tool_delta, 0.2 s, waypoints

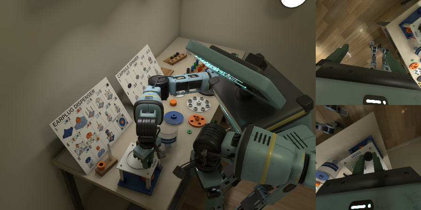R -35 859 681, 0 100 1, -62 1 -78, 24. L 133 692 453, 0 100 1, -23 -1 97, 110. Base. Camera 1048, 0 63 78, 100 -1 0

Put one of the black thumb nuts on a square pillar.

R506506500499501499491 L500500500
